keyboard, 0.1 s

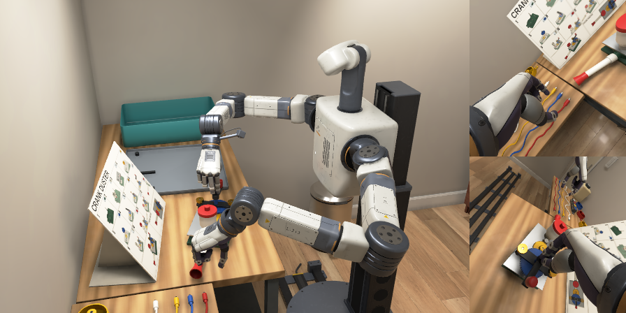R -85 806 1334, 0 100 -1, -5 -1 -100, 0, tips 15 40 125, 24 48 125, 7 49 125, -10 41 63, -21 39 57. L -83 787 943, 1 100 2, 98 -1 -19, 25, tips 15 -19 125, 15 -75 126, 6 -44 74, -10 -40 66, -21 -39 60. Base. Camera 926, -1 45 89, 100 2 0

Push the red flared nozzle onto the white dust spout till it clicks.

L> x1
